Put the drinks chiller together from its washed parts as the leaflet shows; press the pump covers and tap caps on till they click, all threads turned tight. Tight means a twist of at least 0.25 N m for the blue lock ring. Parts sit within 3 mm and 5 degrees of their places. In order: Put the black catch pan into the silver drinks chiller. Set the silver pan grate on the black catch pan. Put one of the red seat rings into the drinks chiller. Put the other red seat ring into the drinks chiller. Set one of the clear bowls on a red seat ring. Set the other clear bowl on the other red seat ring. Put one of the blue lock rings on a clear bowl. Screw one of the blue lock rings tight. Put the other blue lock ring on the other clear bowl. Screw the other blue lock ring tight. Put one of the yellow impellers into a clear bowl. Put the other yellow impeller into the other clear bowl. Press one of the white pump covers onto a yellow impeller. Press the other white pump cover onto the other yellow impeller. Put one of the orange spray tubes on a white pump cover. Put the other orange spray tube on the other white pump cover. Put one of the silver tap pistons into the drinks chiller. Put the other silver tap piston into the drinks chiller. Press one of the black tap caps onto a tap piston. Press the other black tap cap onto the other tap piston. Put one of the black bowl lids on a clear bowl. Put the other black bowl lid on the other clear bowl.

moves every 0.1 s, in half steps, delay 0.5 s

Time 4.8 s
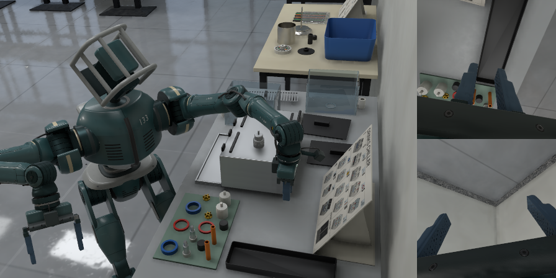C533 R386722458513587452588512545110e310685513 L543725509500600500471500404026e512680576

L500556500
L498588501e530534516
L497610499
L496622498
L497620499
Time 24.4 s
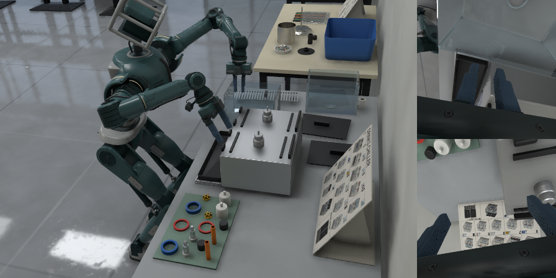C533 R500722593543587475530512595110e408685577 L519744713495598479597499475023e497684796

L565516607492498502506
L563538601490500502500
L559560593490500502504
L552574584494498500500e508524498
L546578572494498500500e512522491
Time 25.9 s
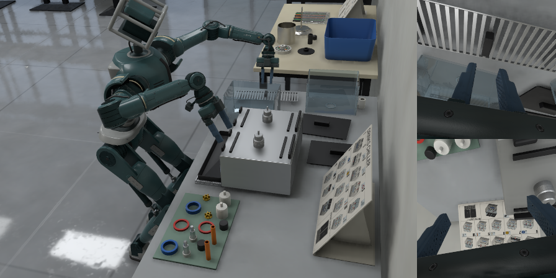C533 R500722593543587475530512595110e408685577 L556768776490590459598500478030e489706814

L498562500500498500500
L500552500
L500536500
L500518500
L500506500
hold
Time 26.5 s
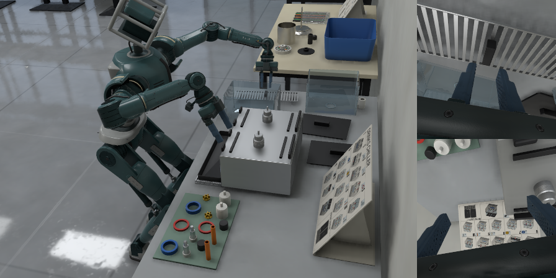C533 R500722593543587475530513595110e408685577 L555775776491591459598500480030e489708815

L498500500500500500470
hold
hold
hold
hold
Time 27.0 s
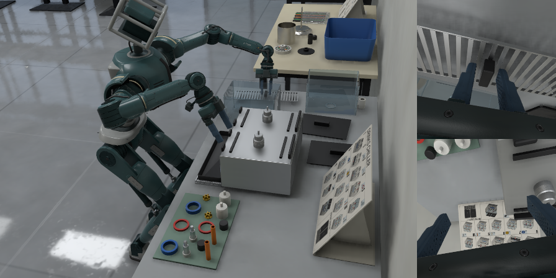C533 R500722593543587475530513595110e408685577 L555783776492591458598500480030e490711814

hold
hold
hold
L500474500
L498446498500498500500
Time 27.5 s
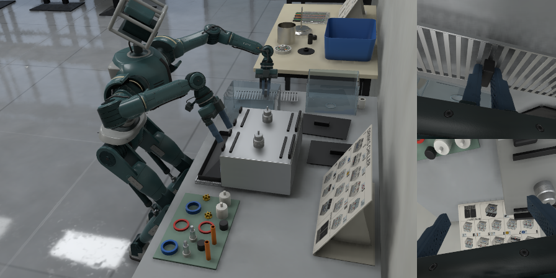C533 R500722593543587475530513595110e408685577 L555783776492591458598500480014e490711814

L494412492e483464515
L485394489500496500500
L483384485500494500500
L481388483500492500500
L479388481500492500500
L475396479500492500500
L468416470500488500500
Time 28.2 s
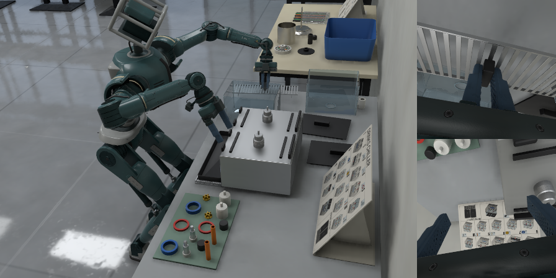C533 R500722593543587475530513595110e408685577 L554770775492591458598500482014e488707816

L456442458500484500500
L441468443498476500500e467496524
L430484429498472500500e467502524
L424494420498470500500e475504517
L424498418500470500500e483498511
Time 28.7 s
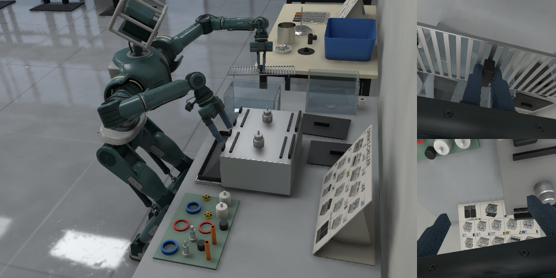C533 R500722593543587475530513595110e408685577 L548742770496591458599500489014e482700820

L426500418500468502500
L428500415498468502500
L430500413498468500500
L432500411498468500500
L433498409500468500500
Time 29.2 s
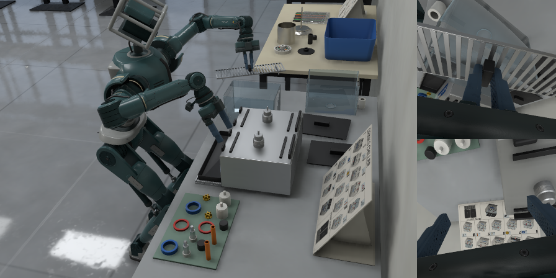C533 R500722593543587475530513595110e408685577 L532736753507591458599499514014e474699825

L433498409500468502500e549436437
L437498409498468500500e550424417
L439500409498468500500e551422401
L441500407498468500500e548420379
L443500405498468502500e537424362
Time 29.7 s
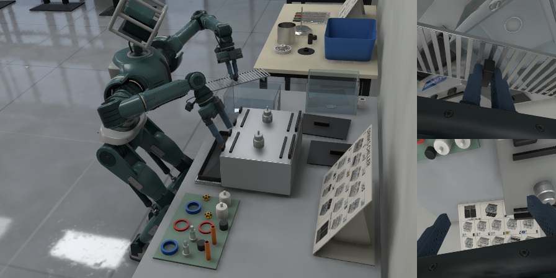C533 R500722593543587475530513595110e408685577 L513736730518591462591499542014e477694822

L445498403500468500500e525428349
L447500403500466500500e508438343
L451502402498468500500e494452348
L453510406498470500500e485468355
L460532414498474500500e483488363
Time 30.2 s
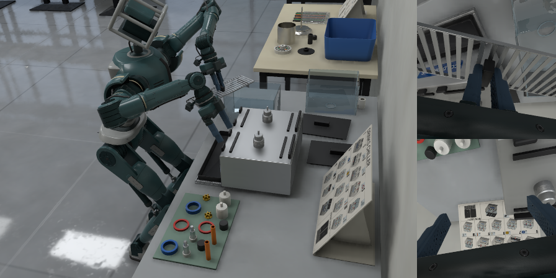C533 R500722593543587475530513595110e408685577 L497736705529590469574499567014e491675799

L466558426500476500500e484508373
L473578433500478502500e486524379
L475584437498480500500
L475590437498480500500
L477588441498482500500
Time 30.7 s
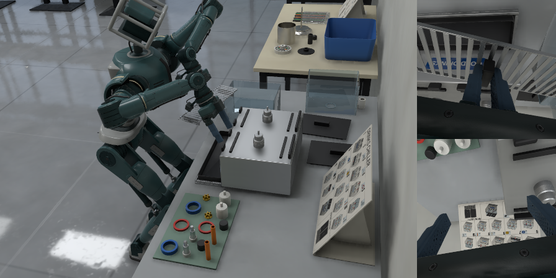C533 R500722593543587475530513595110e408685577 L484738680537590479552499585014e492660759

L482572451500486500500e486558423
L486552463500490500500e500560450
L495528478498494500500e507542478
Le506518494
hold
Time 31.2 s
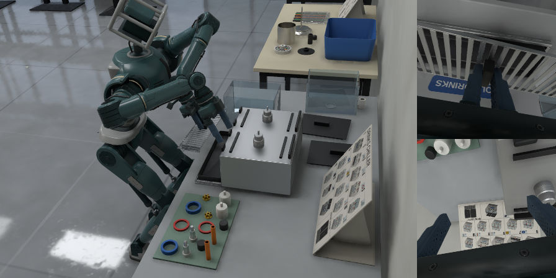C533 R500722593543587475530513595110e408685577 L476759662540591486535499594014e488667726

hold
L530494491502498504500
L559488479502498510500
L579490472501498514500
L579498472499500514500
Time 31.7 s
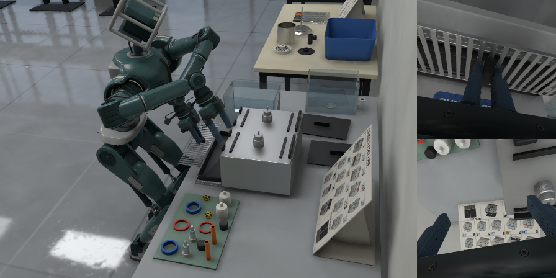C533 R500722593543587475530513595110e408685577 L474769655541590488528500596014e487679714

L557508481498500508500
L530516493498500504500
L508520498
L502524498
L498524500
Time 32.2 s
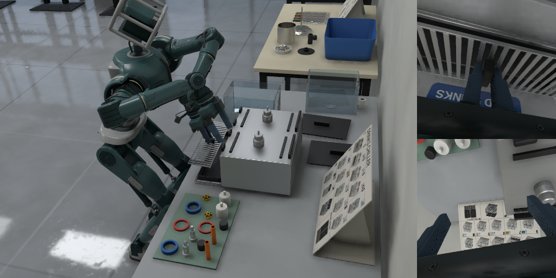C533 R500722593543587475530513595110e408685577 L487768651534593489527501596014e492681718

L498520500
L498514500
L500510500
L506510504
L510510507
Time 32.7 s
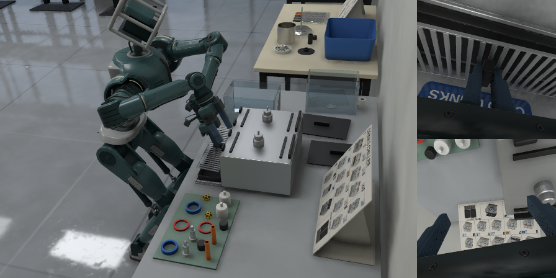C533 R500722593543587475530512595110e408685577 L493773649531594489527502596014e495687719

L510514507498500494500
L504516504497500486500e498510492
L498518500497500484500e495514486
L494520500497500486500e495516486
L492522500e500520490
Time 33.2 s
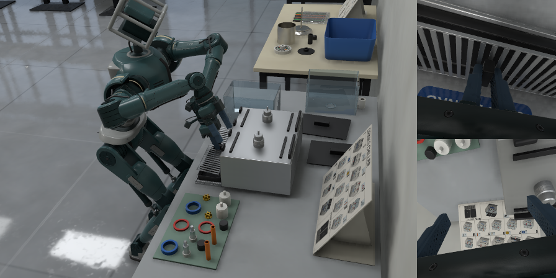C533 R500722593543587475530512595110e408685577 L493775650531595490527502596014e495688719

L490524498500500496500e502524492
L490524498502500500500
hold
hold
L492514500
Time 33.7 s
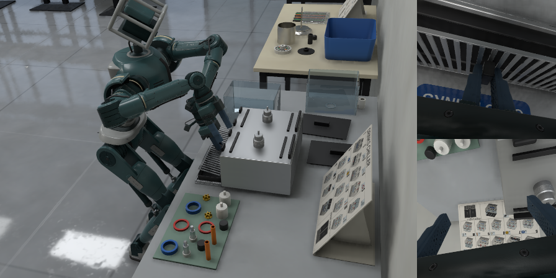C533 R500722593543587475530513595110e408685577 L494776650541591488528500596014e495689718

L496506500500500502500
L498498498500500500500
L502490496
L504490492
L505492490498500496500
L502498494496500492500
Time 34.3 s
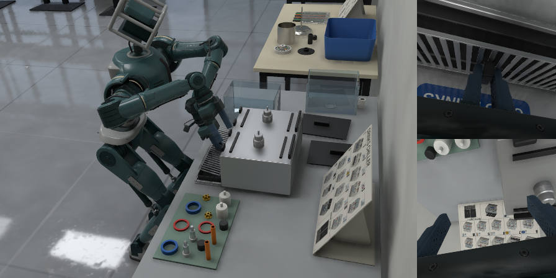C533 R500722593543587475530513595110e408685577 L494776650542590489527499596014e495691718

L498498498493500488500e498504494
L494498500491500486500e502510498
L494498498491500486500
L496498498496500490500e498506494
hold
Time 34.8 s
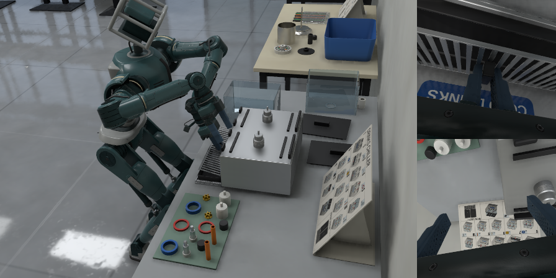C533 R500722593543587475530512595110e408685577 L495774648544589488527500596014e495691717

hold
hold
L500506502498500500500
L500514502e510522505
L500516502498502500500e514530509
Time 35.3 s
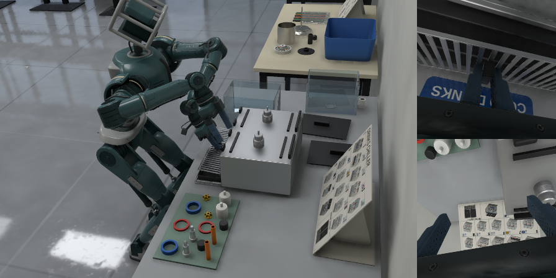C533 R500722593543587475530512595110e408685577 L494774648552583483527502596014e494692716

L502512502e510522507
L506504504e506512506
L510500505
L508504504500500494500
L502508502499500488500e498514492
L498510498497500484500e495526486
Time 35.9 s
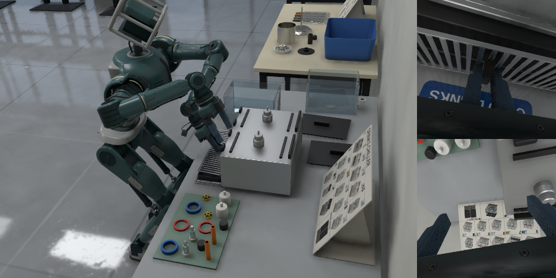C533 R500722593543587475530512595110e408685577 L494777648552583482528503596014e496696717

L498512500499500486500e493526484
L496510498500500492500e498522492
Le504520502
L498506500
hold
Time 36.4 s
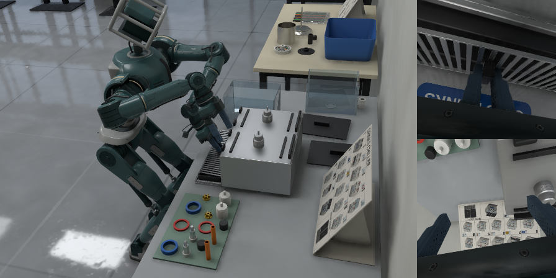C533 R500722593543587475530512595110e408685577 L495778649556581482528502596014e497698717

hold
L496504500
L494502498
hold
L496504500500500500512
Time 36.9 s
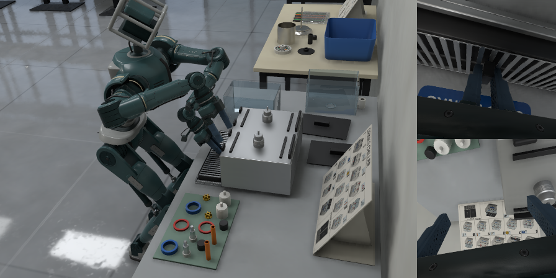C533 R500722593543587475530513595110e408685577 L495780649561577482528500596014e496703716

L498504500
hold
hold
hold
hold
R498504492502516502500 L500480502
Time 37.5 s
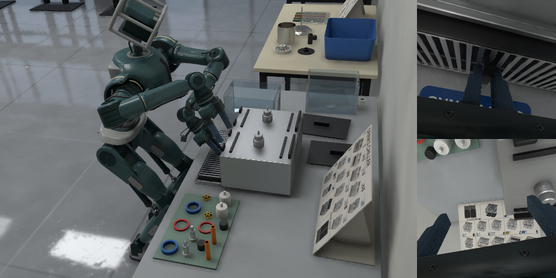C533 R500722593543587475530512595110e408685577 L495780649561577482528500596014e496703715

R495510484502534504497 L502454504
R493514476504554506500 L509430516500500502500
R491518472506570508496 L516422531502500502500
R488522469508580508500e545472518 L529424557502498502500
R489522471510580505500e543476518 L538432578504498504500
R489520473510580503500e541486516 L545436592504498504500
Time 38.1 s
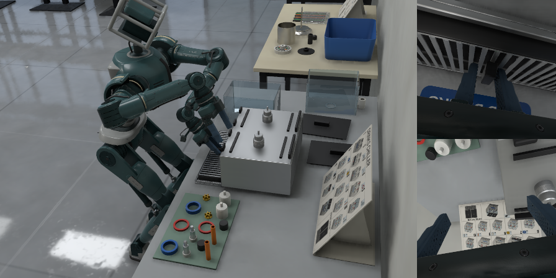C533 R500722592542587474534512593110e408685577 L494778649561577482528500596026e496703715

R489522473510582503495e539494514 L547436594506500504500
R489522473512582501500e537498512 L547436596506500502500
R491520474512580499500 L547438598506498502500
R491520476512580497500 L549442600506498504500
R493522478510580496496 L551450604506498504500e488480625
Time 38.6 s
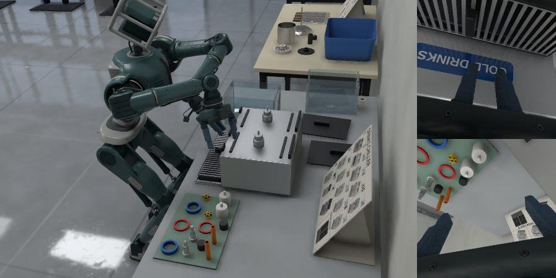C533 R497727585515591462582511557105e418679581 L500759660560578484527499596026e502690730

R493522478510580494500 L553466607506498504500e482492627
R493520478510582494500 L554480611506498504500e476506625
R495520478508582492500 L554488611506498504500e470516622
R499522476505580490496 L556488613506498504500e460522618
R499522476505580490500 L556488611506498504500
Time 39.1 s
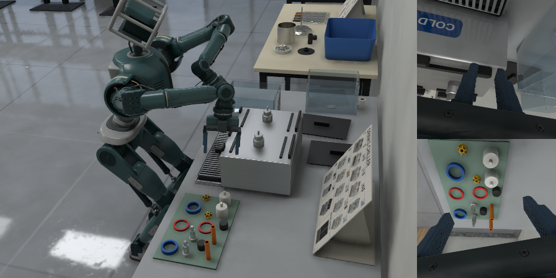C533 R495732578487595472599509487100e427680583 L512743686558581487527496596026e505681761

R499520476503580488497 L556488611506496504500
R501520476501580488500e483526485 L554488611506496504500
R501520476499582488500e479524485 L554486613506498504500
R501522474497582488500e477522485 L554488611506498504500
R503520472495580486496e471522485 L551490606506498504500
